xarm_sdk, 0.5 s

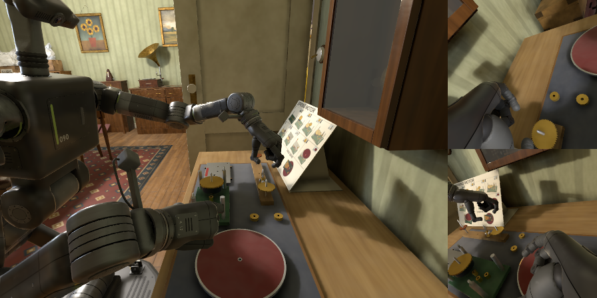R 496 -242 146, -11 81 -57, 99 14 0, 47, tips 15 4 124, 16 89 125, 6 44 74, -10 40 66, -22 39 60. L 679 8 132, 5 -5 -100, -70 71 -7, 28, tips 16 -17 108, 16 -76 108, 6 -43 75, -10 -40 66, -21 -39 59. Base. Camera 568 -627 431, -3 94 -35, 100 2 -3
right.set_servo_cartesian([495.8, -242.1, 146.1, 179.8, -55.2, 98.3])
right.set_gripper_position(415)
right.move_thumb(15.5, 4.5, 124.4)
right.move_index(15.6, 89.0, 125.1)
right.move_middle(6.2, 43.6, 74.0)
right.move_ring(-9.9, 40.2, 66.1)
right.move_little(-21.5, 39.2, 59.6)
left.set_servo_cartesian([679.5, 7.7, 132.2, -175.9, 0.2, -135.4])
left.set_gripper_position(250)
left.move_thumb(15.8, -16.6, 107.7)
left.move_index(16.0, -76.3, 108.2)
left.move_middle(6.3, -43.4, 74.6)
left.move_ring(-10.0, -40.1, 65.6)
left.move_little(-21.0, -39.0, 59.4)
base.move(0.0, 0.0, 0.0)

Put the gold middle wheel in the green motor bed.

right.set_servo_cartesian([495.7, -241.9, 146.2, 179.8, -55.2, 98.3])
right.set_gripper_position(412)
right.move_thumb(15.4, 4.4, 124.4)
right.move_index(15.6, 89.2, 125.1)
right.move_middle(6.2, 42.8, 74.6)
right.move_ring(-9.9, 40.3, 66.7)
right.move_little(-21.2, 39.4, 59.5)
left.set_servo_cartesian([685.6, 6.7, 87.6, -175.8, 0.3, -134.5])
left.set_gripper_position(164)
left.move_thumb(16.3, -22.7, 106.8)
left.move_index(16.9, -67.7, 108.0)
left.move_middle(6.3, -43.5, 75.1)
left.move_ring(-10.0, -40.2, 66.6)
left.move_little(-20.5, -39.0, 59.7)
base.move(0.0, 0.1, 0.0)
